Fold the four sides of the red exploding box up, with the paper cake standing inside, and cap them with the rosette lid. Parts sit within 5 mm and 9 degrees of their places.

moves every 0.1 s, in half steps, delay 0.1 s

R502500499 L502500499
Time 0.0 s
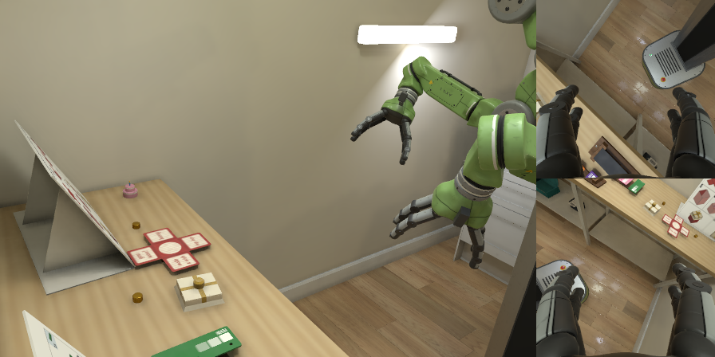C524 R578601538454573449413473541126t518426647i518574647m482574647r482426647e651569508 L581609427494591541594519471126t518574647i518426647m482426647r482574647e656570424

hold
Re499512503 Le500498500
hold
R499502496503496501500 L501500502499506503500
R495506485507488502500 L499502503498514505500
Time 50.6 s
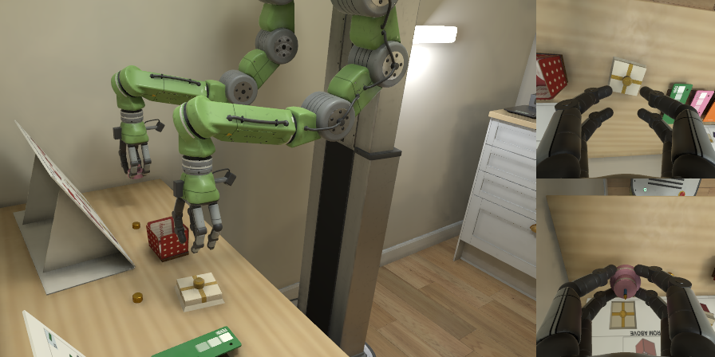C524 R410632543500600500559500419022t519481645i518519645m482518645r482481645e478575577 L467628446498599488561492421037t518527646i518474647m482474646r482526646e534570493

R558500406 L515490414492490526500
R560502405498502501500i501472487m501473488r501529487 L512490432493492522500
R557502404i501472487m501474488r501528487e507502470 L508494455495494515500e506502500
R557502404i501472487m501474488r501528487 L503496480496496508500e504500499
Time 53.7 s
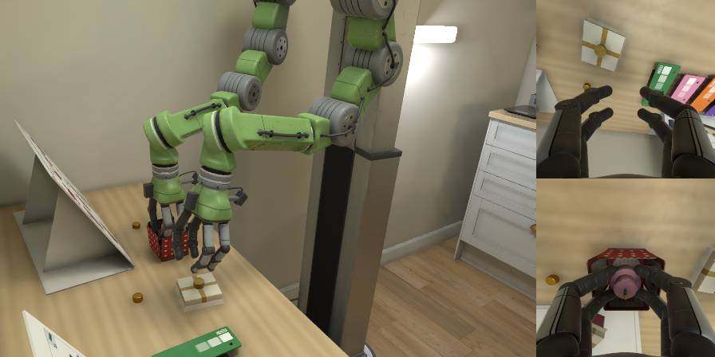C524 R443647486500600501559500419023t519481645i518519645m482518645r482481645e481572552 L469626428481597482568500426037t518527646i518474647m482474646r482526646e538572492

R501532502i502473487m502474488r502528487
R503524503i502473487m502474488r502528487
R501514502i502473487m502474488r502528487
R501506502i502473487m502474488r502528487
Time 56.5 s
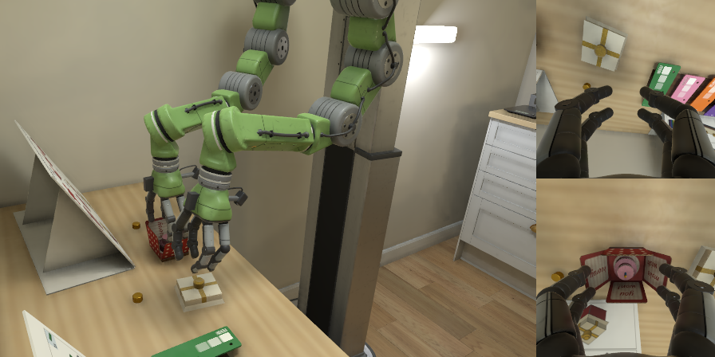C524 R443641486500600500559500419102t518441647i518559647m482558647r482442647e482571553 L469626428481597482568500426037t518527646i518474647m482474646r482526646e538572492

Rt500492499
Rt500496500
Rt500499500r500499500
Rt500501500
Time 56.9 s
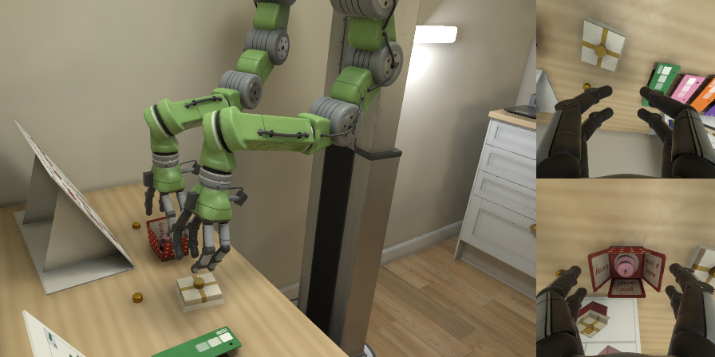C524 R443639486500600500559500419125t518429646i518570647m482569647r482431646e482571553 L469626428481597482568500426037t518527646i518474647m482474646r482526646e538572492

hold
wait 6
R501504504
R501516504
R501524504
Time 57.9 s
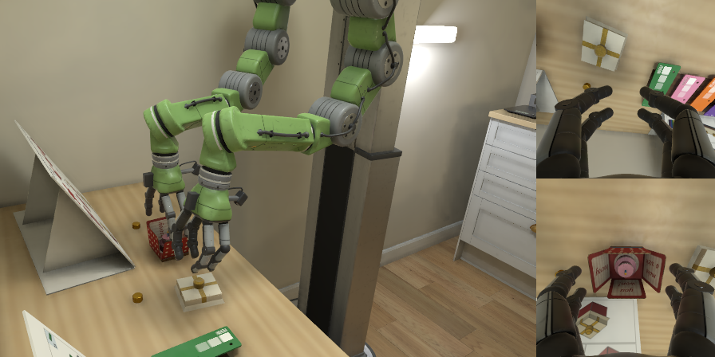C524 R443640486500600500559500419124t518430646i518570647m482569647r482430647e482571553 L469626428481597482568500426037t518527646i518474647m482474646r482526646e538572492

R501526502
R501520502
hold
hold
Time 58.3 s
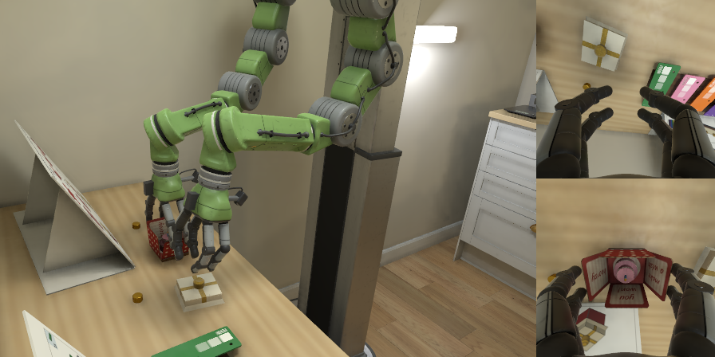C524 R443644486500600500559500419124t518430646i518570647m482569647r482430647e481572552 L469626428481597482568500426037t518527646i518474647m482474646r482526646e538572492

hold
Rt500506500i500495500m500495500r500506500
Rt500512500i500490500m500490500r500511500
R501500502t500511500i500489500m500489500r500512500
Rt500508500i500490500m500490500r500511500
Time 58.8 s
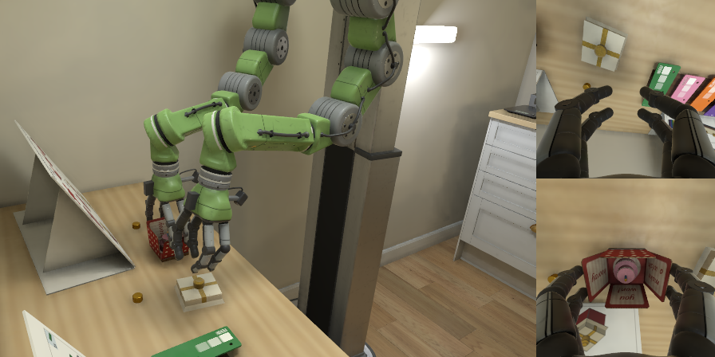C524 R443644486500600500559500419112t518436647i518565647m482564647r482436647e481572553 L469626428481597482568500426037t518527646i518474647m482474646r482526646e538572492

Rt500505500i500490500m500489500r500512500
Rt500504500i500489500m500489500r500511500
Rt500505500i500491500m500496500r500505500
Rt500507500i500496500m500496500r500504500
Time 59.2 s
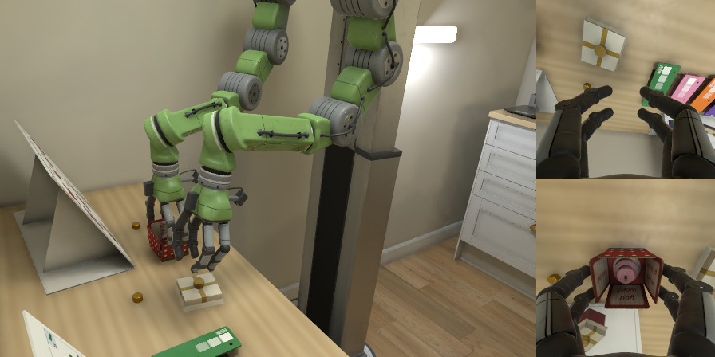C524 R443645486500600500559500419090t518446647i518552647m482551647r482450647e481572553 L469626428481597482568500426037t518527646i518474647m482474646r482526646e538572492

Rt500500501i500497500m500496500r500505500
Rt500511500i500479498m500477498r500523498
Rt500501500i500499500m500499500r500501500
Rt500504499i500497499m500498499r500501500
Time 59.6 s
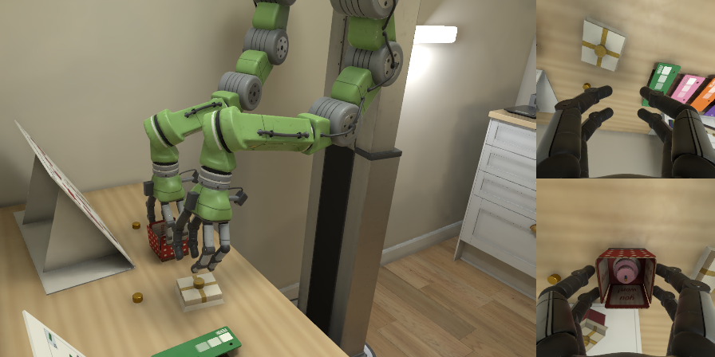C524 R443645486500600500559500419076t518451647i518543647m482542647r482459647e481572553 L469626428481597482568500426037t518527646i518474647m482474646r482526646e538572492

R501496502i500504500m500505500r500494500
R501492502t500499500i500504500m500504500r500495500
R501488504t500496500i500508500m500508500r500492500
R501484504i500509500m500508500r500491500
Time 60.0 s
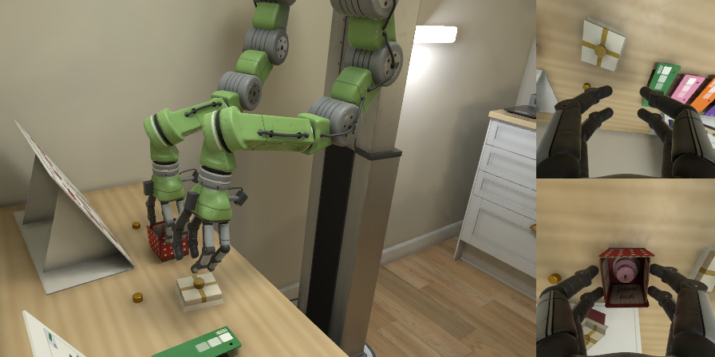C524 R443644486500600500559500419071t518454647i518541647m482541647r482459646e481572553 L469626428481597482568500426037t518527646i518474647m482474646r482526646e538572492

R501470502t500497500m500506500
R501450502
R503442501
R503450501
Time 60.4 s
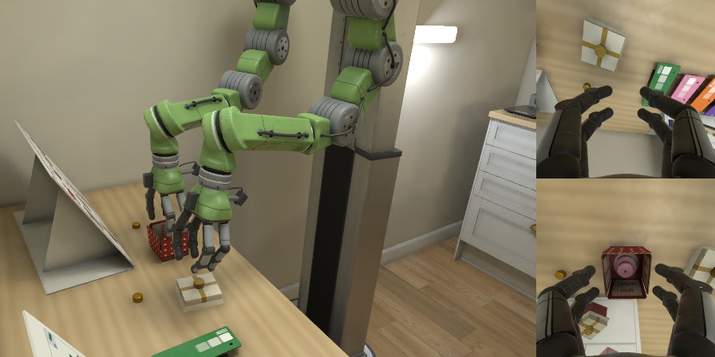C524 R443638486500600500559500419083t518450647i518549647m482549647r482451647e482571553 L469626428481597482568500426037t518527646i518474647m482474646r482526646e538572492

R501466502
hold
hold
R501500502
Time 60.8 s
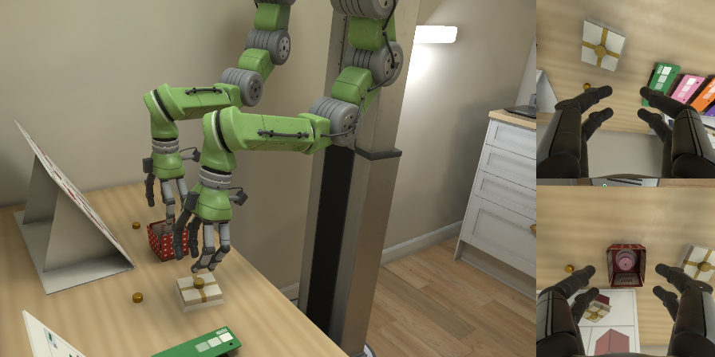C524 R443630486500600500559500419084t518450647i518550647m482550647r482450646e482569553 L469626428481597482568500426037t518527646i518474647m482474646r482526646e538572492

hold
L501500510500502500500
L503504522500506500500
L503510539499512503500
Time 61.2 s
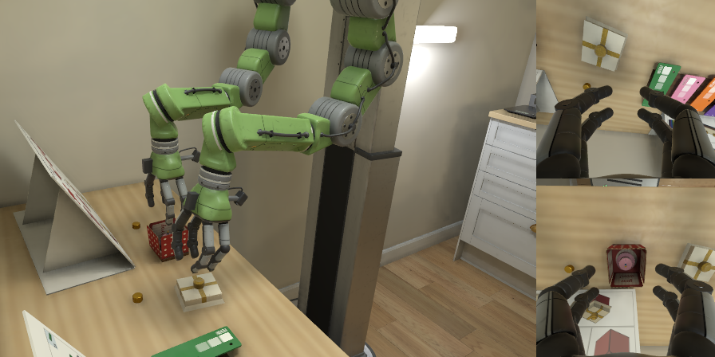C524 R443631486500600500559500419084t518450647i518550647m482550647r482450646e482569553 L469626429481597483567500426037t518527646i518474647m482474646r482526646e538572492

L505516556499518503500
L505522562499522503500
L503528556499522503500
L498534543499522503500
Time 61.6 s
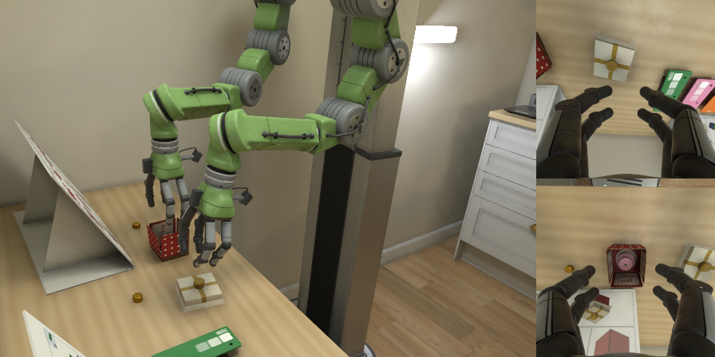C524 R443631486500600500559500419084t518450647i518550647m482550647r482450646e482569553 L470630439478596484558500419037t518527646i518474647m482474646r482526646e543573497

R501498502 L493540528499522503500
L491544516499520503500
L491538505499514503500
L494524502499510503500
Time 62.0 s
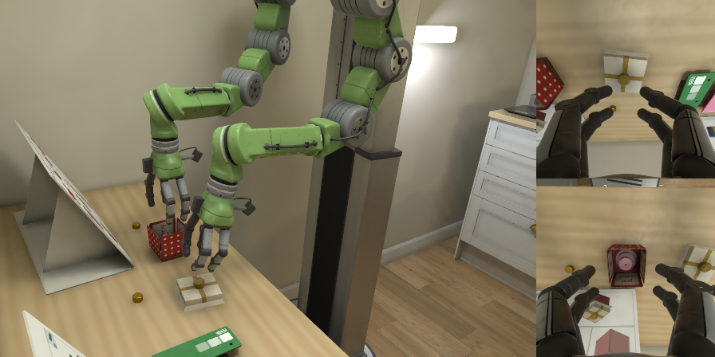C524 R443630486500600500559500419084t518450647i518550647m482550647r482450646e482569553 L468638445474596487545500411037t518527646i518474647m482474646r482526646e546575499

hold
L501500502
hold
hold
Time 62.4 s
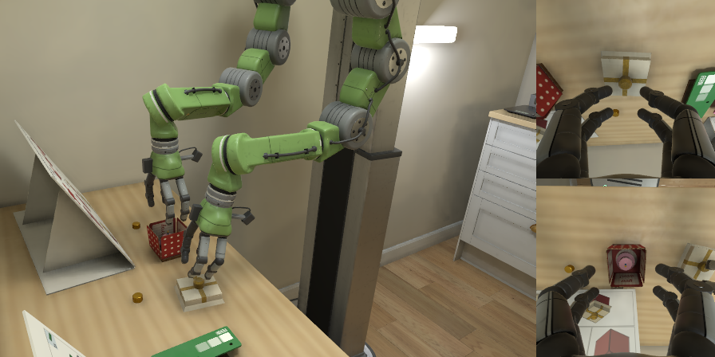C524 R443630486500600500559500419084t518450647i518550647m482550647r482450646e482569553 L467641445473595488541500409037t518527646i518474647m482474646r482526646e546576499

L498508501
L494518500
L492530501
L489536500
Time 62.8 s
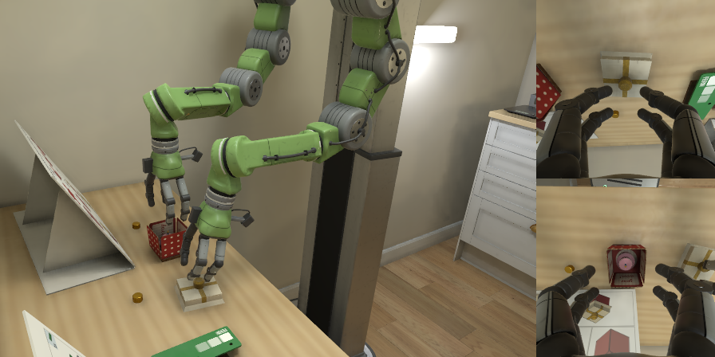C524 R443630486500600500559500419084t518450647i518550647m482550647r482450646e482569553 L467643445473595488541500409037t518527646i518474647m482474646r482526646e545576499

L491534499
L493524498
L498512501
hold
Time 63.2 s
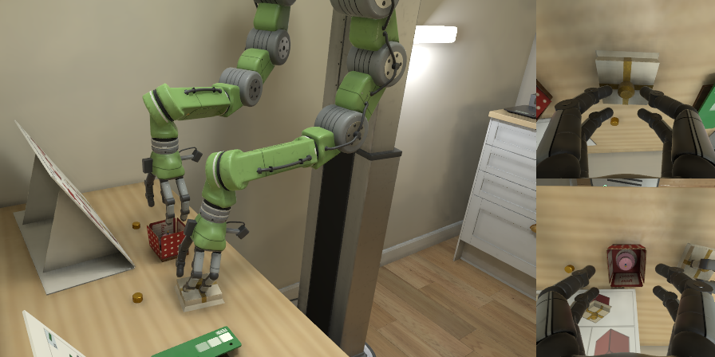C524 R443630486500600500559500419084t518450647i518550647m482550647r482450646e482569553 L464650444473596488541500409037t518527646i518474646m482474646r482526646e543578497

hold
hold
Lt500498500i500501500m500502500r500498500
Lt500492500i500507500m500508500r500492500
Lt500495499i500507499m500507499r500493499
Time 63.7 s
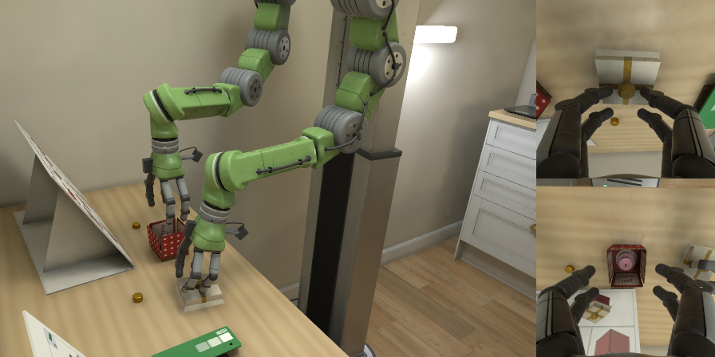C524 R443630486500600500559500419084t518450647i518550647m482550647r482450646e482569553 L464650444473595488541500409036t518527646i518474646m482475646r482526646e543578497

Lt500482494i500526491m500525491r500475491
Lt500471486i500540478m500539478r500461478
Lt500470485i500540476m500538476r500462476
Lt500470485i500540476m500527483r500473483
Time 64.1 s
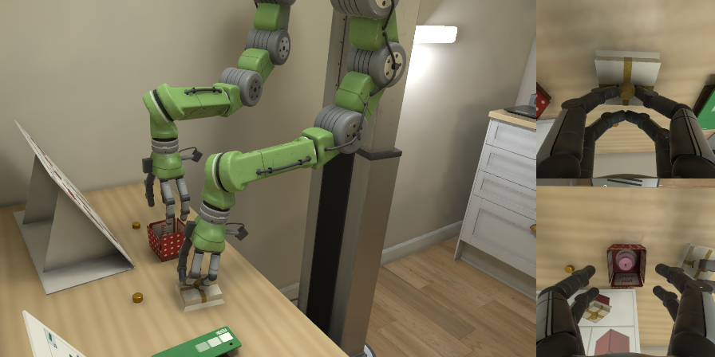C524 R443630486500600500559500419084t518450647i518550647m482550647r482450646e482569553 L464651444473595488541500409018t518518644i518484644m482495640r482505640e543578497

Li500540475m500527483
hold
Lt500472485
Lt500473486i500539477m500526484r500474484
R499498504 L501498502t500474487i500538478m500524485r500475485
R493498515499500503500 L501488502
R483496531497502503500 L501472502t500477489i500534481m500521487r500479487
R468496554496504506500 L499450504500498500500t500483493i500526488m500513493r500487493
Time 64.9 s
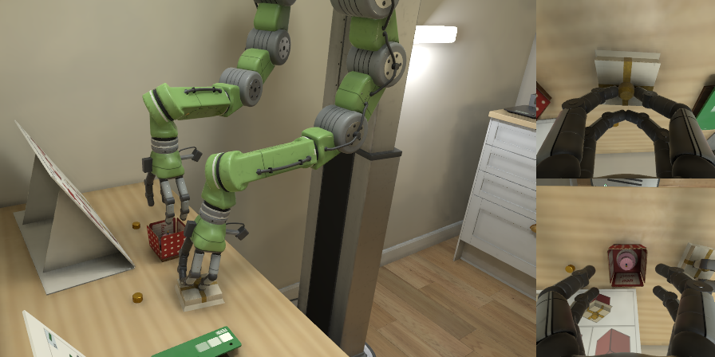C524 R442630487499600500559500419084t518450647i518550647m482550647r482450646e482569554 L465650444473596488541500409017t518517645i518484644m482495641r482505641e543578497

R454492573494506508500 L499434509t500489496i500518493m500505498r500495498
R444492589495508510500 L493430517500496500500
R441490593494508513500 L488438527500492500500t500486495i500521491m500509496r500491496
R440492595494508513500 L482448538499488498500t500483493i500525489m500513493r500487493
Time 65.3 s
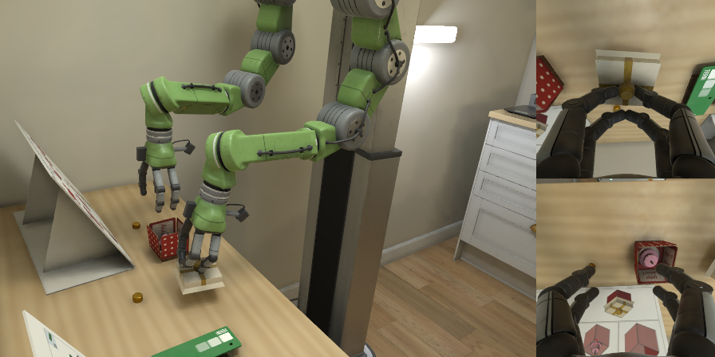C524 R434629500494600496556500417084t518450647i518550647m482550647r482450646e484573564 L464638446473595487543500410018t518518645i518484645m482494642r482506642e544576498

R440492595494508513500 L478458546499484498500t500480492i500527487m500515492r500485492
R440494595494508513500 L475470555502482499500t500478490i500529485m500518490r500483490
R439494593494508513500 L475480562502480499500t500482492i500525488m500513493r500487493
R442492588495508510500 L478486552500484500500t500481491i500527487m500515492r500485492
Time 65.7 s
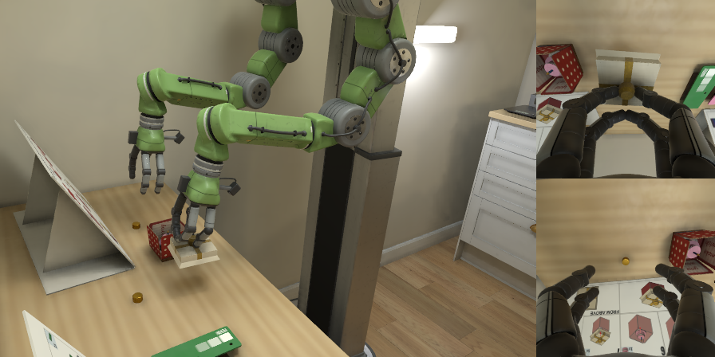C524 R421628520486599491551500414084t518450647i518550647m482550647r482450646e487576575 L460630455475596484552500415018t518518645i518484645m482495641r482506641e544574499

R448492582495506510500 L483492538500490500500t501479491i500528486m500516491r500484491
R462494562497504510500 L494496519502494499500t501482493i500525489m500513494r500487494
R477496542498504507500 Lt500489496i500516494m500504498r500496498
R488496521 Lt500493498i500511497m500499501r500501501
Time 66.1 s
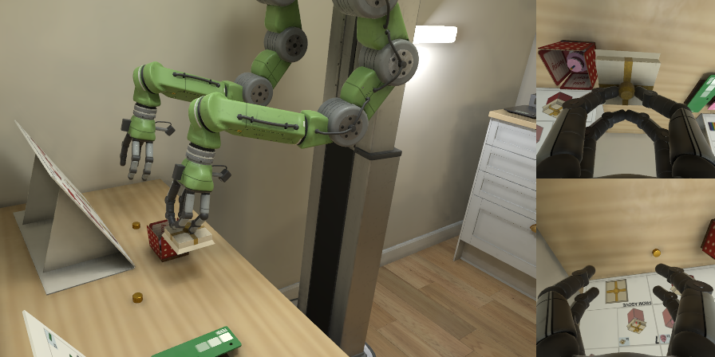C524 R409626536479597488547500412084t518450647i518550647m482550647r482450646e489577581 L456628463477596482560499420018t519518645i518484645m482495641r482506641e543574499

L502500499i500510497
Lm500499500r500501500
Li500510497m500499500
Lt500493498i500509497r500501500
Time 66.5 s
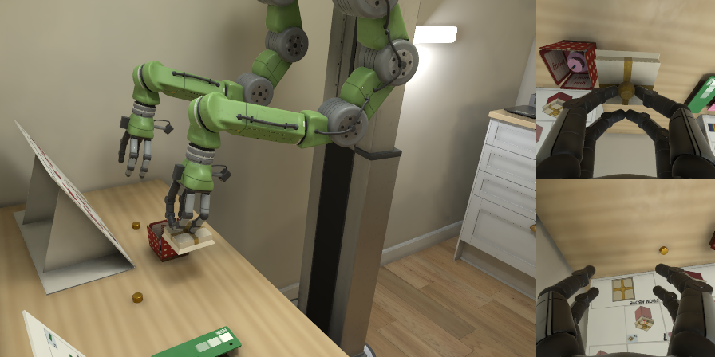C524 R408626539477597488546500411084t518450647i518550647m482550647r482450646e490577581 L456628463477596483560500420019t519519646i518483646m482493643r482508643e543574498

hold
R502500499 Lt500494498
hold
Lm500499501
R502498499 Li500509497r500501501
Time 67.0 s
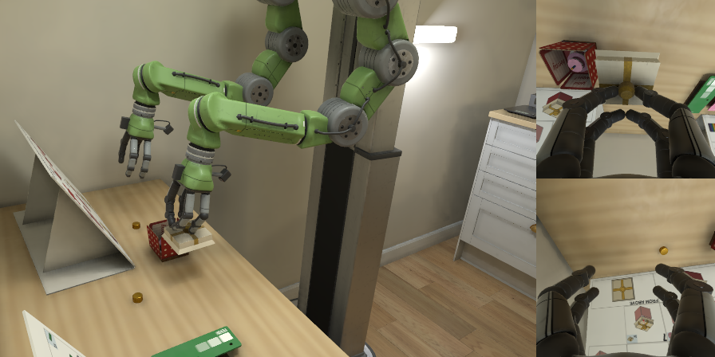C524 R408626539477597488546500411084t518450647i518550647m482550647r482450646e490577581 L456628463477596483560500420019t519519646i518483646m482492643r482508643e543574498

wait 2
L490498514
L479498531t500495498i500508497m500499500r500501500
L462498554
L448498569
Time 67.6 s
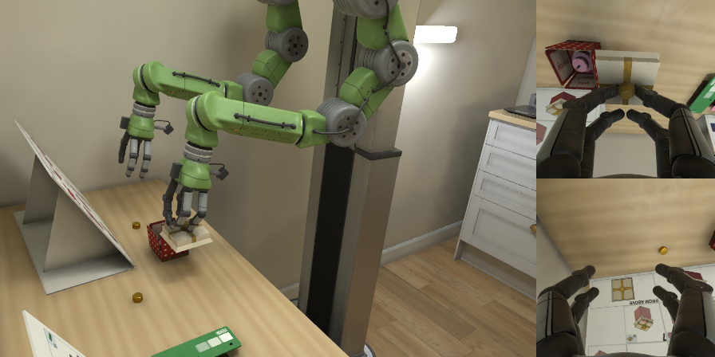C524 R408626538477597488546500411084t518450647i518550647m482550647r482450646e490577581 L454628465477596483560500420020t519519646i518483646m482491644r482509643e542574498

L444498575t500494498
L452498568501500502500t500491497i500512496m500504498r500496498
L466502548t500488495i500515494m500508496r500492496
L481508530t500486494i500518492m500510495r500490495
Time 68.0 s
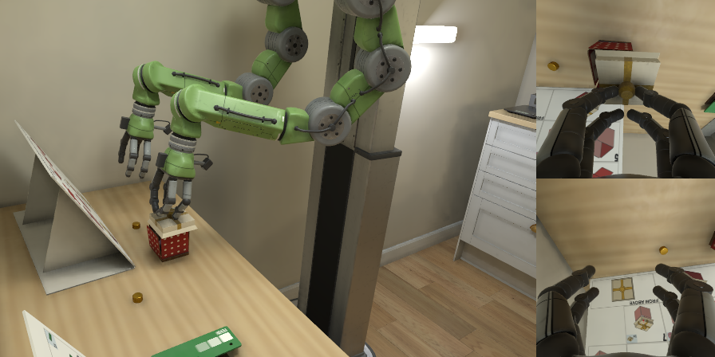C524 R408626538477597488546500411084t518450647i518550647m482550647r482450646e490577581 L443628479477596482560499420019t519519646i518483646m482491643r482509643e534574498

L492518513t500489496i501516494m500505498r500495498
L499524504t500494498i501510497m500498501r500502501
L502524499i501510497
L502520499i501510497r500501501
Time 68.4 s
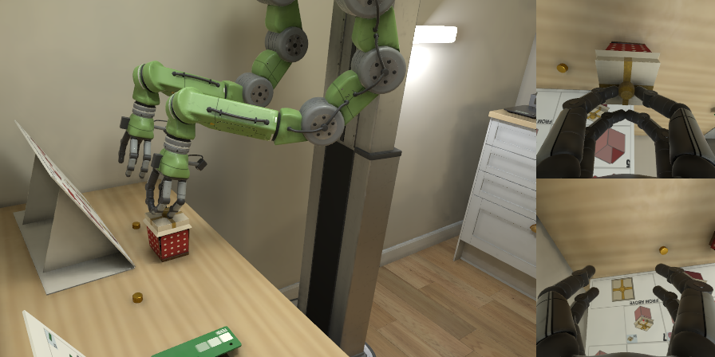C524 R408626539477597488546500411084t518450647i518550647m482550647r482450646e490577581 L440631484477596482560500420019t519518646i518483646m482494642r482507642e531575499

L504518501i501510496
L504518501
L504516501
L504516499
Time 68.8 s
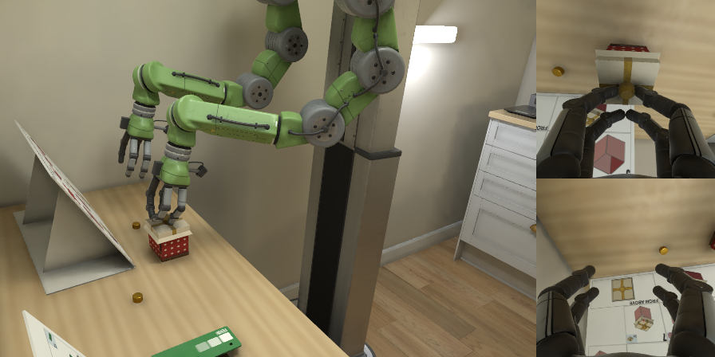C524 R408626539477597488546500411084t518450647i518550647m482550647r482450646e490577581 L440635484477596483560500420019t519519646i518483646m482492643r482508643e532576499

L502510499
hold
hold
Lt500491496i501513495m500503498r500496498
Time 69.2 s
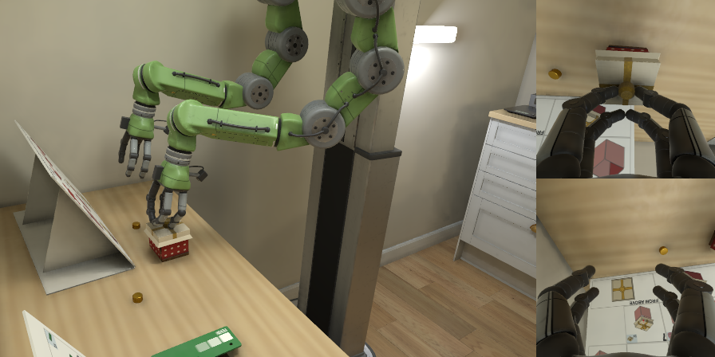C524 R408626539477597488546500411084t518450647i518550647m482550647r482450646e490577581 L440638483477596483560500420019t519518646i518483645m482493642r482507642e532576499

Lt500492497i501511496
Lt500497499i500504499m500501500r500499500
Lt500501500i500499500m500499501r500502501
Lt500502500i500498500m500498501r500503501
Lt500502500i500498500m500497500r500503500
Lt500503500i500497500m500496500r500504500
Lt500506500i500494500m500491501r500509501
Lt500508501i500491501m500488503r500512503
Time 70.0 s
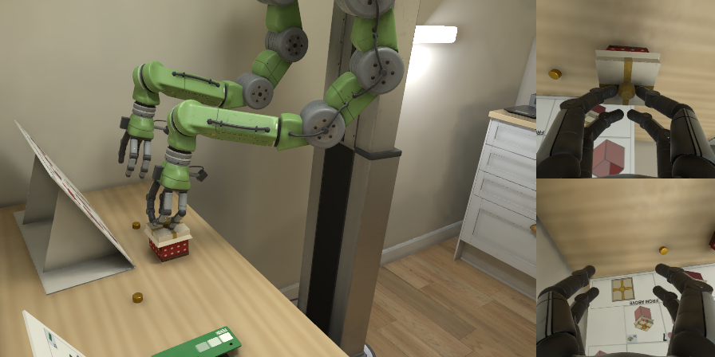C524 R408626539477597488546500411084t518450647i518550647m482550647r482450646e490577581 L440638483477596483560500420024t519521646i518481645m482489643r482511643e532576499

Lt500508501i500491501m500488503r500512503
Lt500506501i500492501m500491502r500509502
L502498499t500505501i500493502r500505501
L502488499t500501501i500497502m500496501r500503501
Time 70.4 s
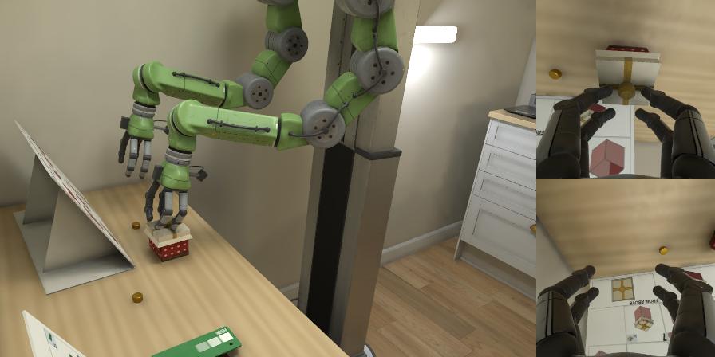C524 R408626539477597488546500411084t518450647i518550647m482550647r482450646e490577581 L440637483477596483560500420040t519529646i518473646m482477646r482524646e532576499

L503472501t500501501i500498501m500499501r500501501
L506450504t500501500i500498500m500497501r500503500
L512434509t500505499i500495499m500492500r500508500
L517418513t500507499i500492499m500488500r500512500
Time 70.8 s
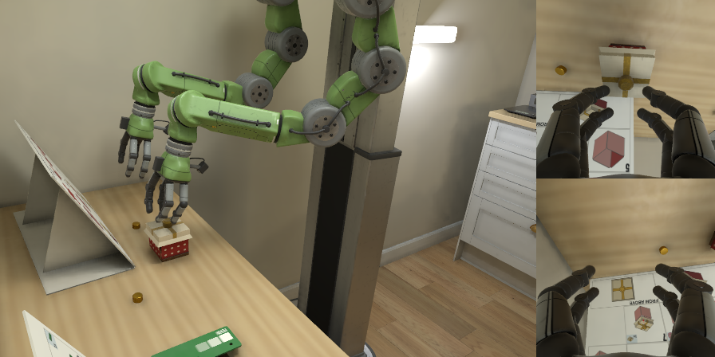C524 R408626538477597488546500411084t518450647i518550647m482550647r482450646e490577581 L441630484477596483560500420046t519531647i518469647m482474647r482527647e532575499

L522412515t500506500
L523414517i500496500
L520424514
L515442512
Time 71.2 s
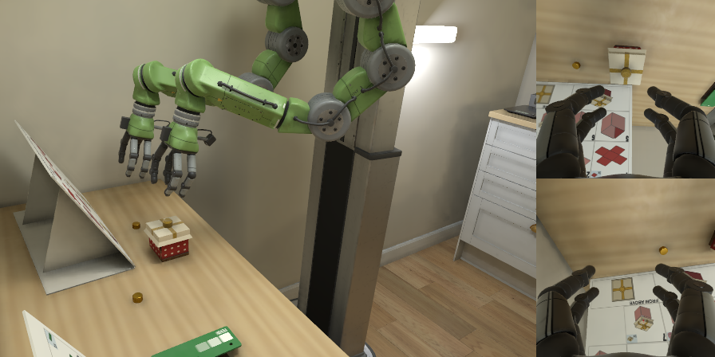C524 R408626539477597488546500411084t518450647i518550647m482550647r482450646e490577581 L445613487476596483560501420059t519538647i518462646m482463647r482537647e535572499

L511462507
L506480504
L503492501
hold
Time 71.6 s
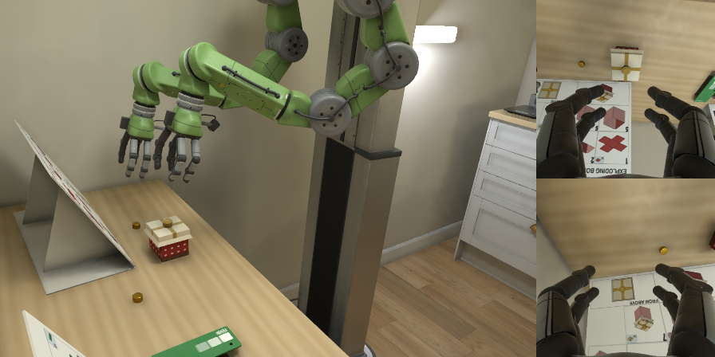C524 R408626539477597488546500411084t518450647i518550647m482550647r482450646e490577581 L446606488477596483560500420060t519538647i518462646m482463646r482538647e535569500

hold
hold
hold
hold
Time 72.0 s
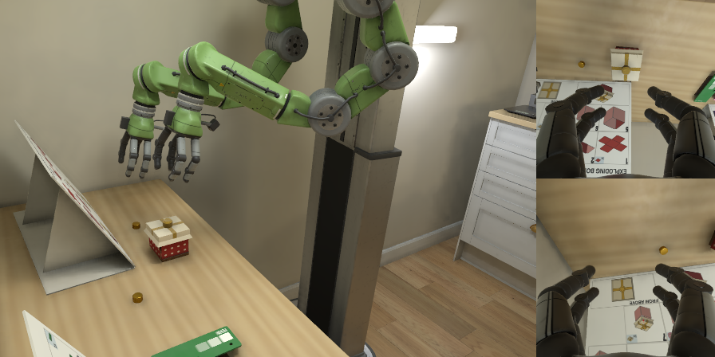C524 R408626539477597488546500411084t518450647i518550647m482550647r482450646e490577581 L446606488477596483560500420060t519538647i518462646m482463646r482538647e535569500

hold
hold
hold
hold
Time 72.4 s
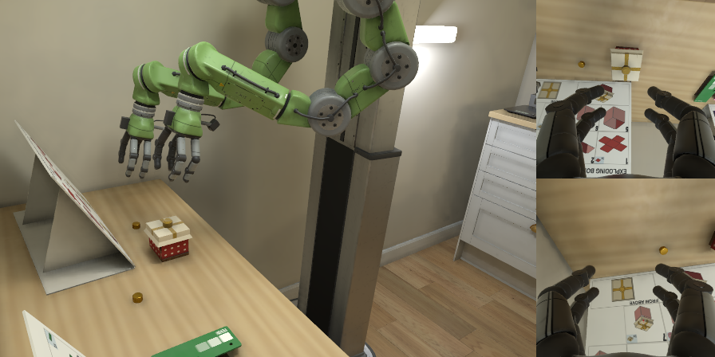C524 R408626539477597488546500411084t518450647i518550647m482550647r482450646e490577581 L446606488477596483560500420060t519538647i518462646m482463646r482538647e535569500

done
